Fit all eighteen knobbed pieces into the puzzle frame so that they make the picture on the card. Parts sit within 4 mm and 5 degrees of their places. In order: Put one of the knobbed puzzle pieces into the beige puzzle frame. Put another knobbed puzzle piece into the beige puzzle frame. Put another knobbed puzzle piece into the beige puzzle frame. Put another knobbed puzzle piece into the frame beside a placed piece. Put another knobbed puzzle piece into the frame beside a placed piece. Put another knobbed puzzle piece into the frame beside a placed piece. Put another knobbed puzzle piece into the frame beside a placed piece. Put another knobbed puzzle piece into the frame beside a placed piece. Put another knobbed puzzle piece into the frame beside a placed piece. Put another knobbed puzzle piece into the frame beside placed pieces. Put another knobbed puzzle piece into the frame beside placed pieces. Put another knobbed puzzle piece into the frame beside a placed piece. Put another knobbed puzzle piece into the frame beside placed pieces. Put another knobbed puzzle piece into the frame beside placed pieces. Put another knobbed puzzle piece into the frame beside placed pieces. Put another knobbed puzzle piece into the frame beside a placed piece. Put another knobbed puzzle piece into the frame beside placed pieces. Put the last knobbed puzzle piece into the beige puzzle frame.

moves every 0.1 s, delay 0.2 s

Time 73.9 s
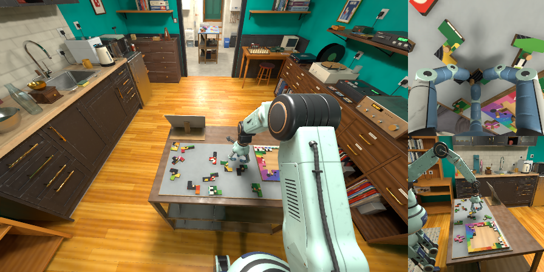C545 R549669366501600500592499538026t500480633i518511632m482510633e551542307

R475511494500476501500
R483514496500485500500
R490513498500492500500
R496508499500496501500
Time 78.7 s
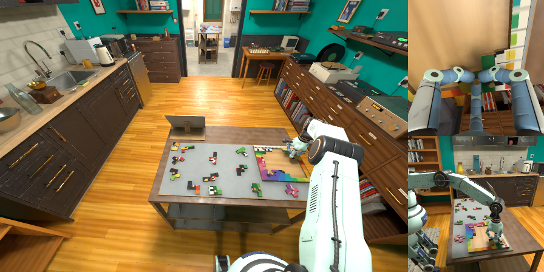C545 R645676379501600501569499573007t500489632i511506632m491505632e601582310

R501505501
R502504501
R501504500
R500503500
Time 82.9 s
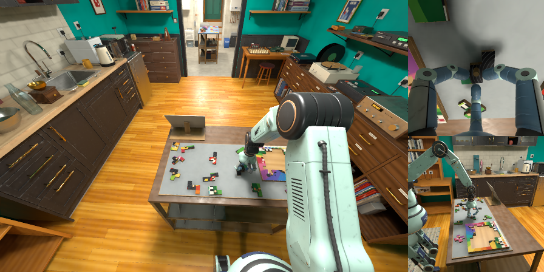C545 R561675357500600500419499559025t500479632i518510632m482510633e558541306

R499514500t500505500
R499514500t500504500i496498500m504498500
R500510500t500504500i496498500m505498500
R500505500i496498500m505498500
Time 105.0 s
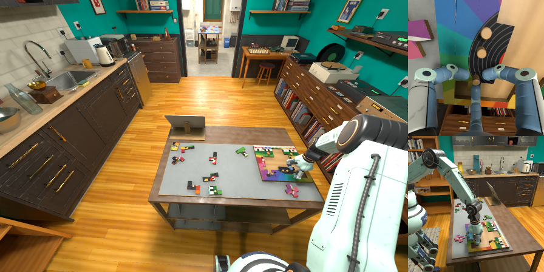C545 R637679350501600503541497591025t500479632i518510632m482510632e599554300

R487476498500502500500
R465479494499504500500
R447486491499506500500
R439491490499507500500
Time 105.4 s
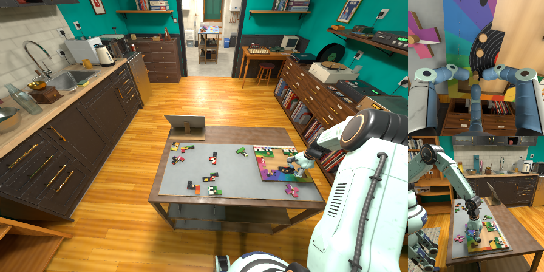C545 R630671349501600503543497590025t500479632i518510632m482510633e593545298

R437494489499507501500
R437496488499506501500
R438497487499506501500
R438498487499506501500
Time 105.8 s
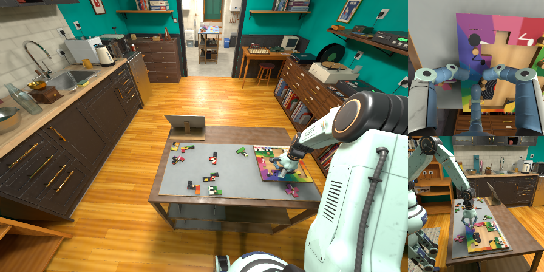C545 R603668345501600502552497585025t500479632i518510632m482510633e579535296

R437499486499507501500
R438500486500506501500
R439501486500506501500
R438502484499506501500
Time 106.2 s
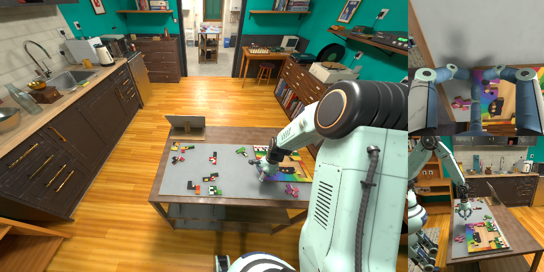C545 R576667339501600502560498580025t500479632i518510632m482510633e565529295

R439502484499506501500
R440502483499506501500
R440504482499506501500
R440505482499506501500
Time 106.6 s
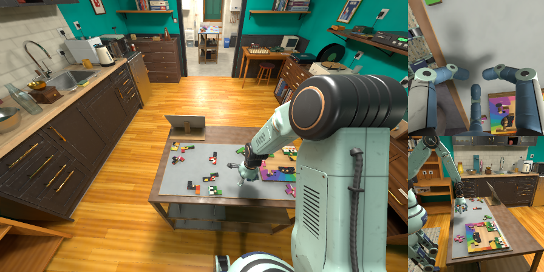C545 R549668333501600501567498574025t500479632i518510632m482510633e550527293

R443507482500506501500
R450509484500506501500
R462511487499504501500
R475514492499502501500
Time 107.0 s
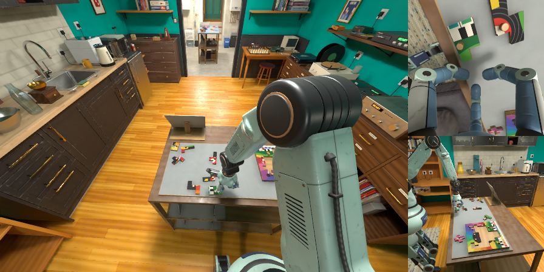C545 R524671325501600501574499567025t500479632i518510632m482510633e536528293

R486513495500501501500
R495506498500501501500
hold
R500500500
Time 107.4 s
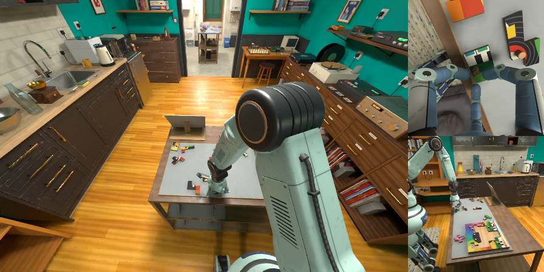C545 R517676322501600500575500566025t500479632i518510632m482510633e531531294

hold
hold
hold
R500508501t500505500i496498500m504498500
R500514502501500500500
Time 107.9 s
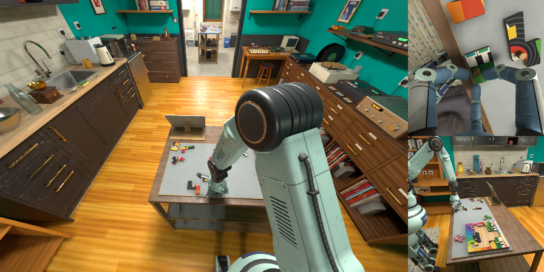C545 R516676323500600500576500566025t500479632i518510632m482510633e531531294

R500513501t500505500i496498500m505498500
R500508500t500504500i496497500m505498500
R500504500t500503501i496497500m504498500
Rt500503501i496497500m504497500
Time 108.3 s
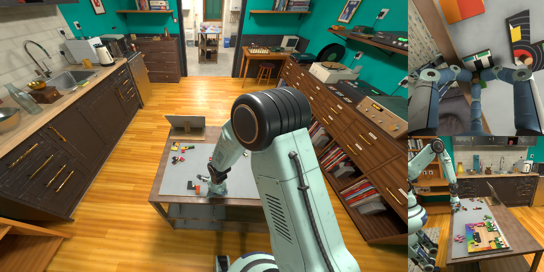C545 R516681323500600501576499565015t500485632i514508632m487508633e529535298

Rt500504500i496498500m504497500
R500498500t500500499i499500499m501499499
R500488500t500504497i494497496m506496495
R503478501500501500500t500508493i488493490m512493489
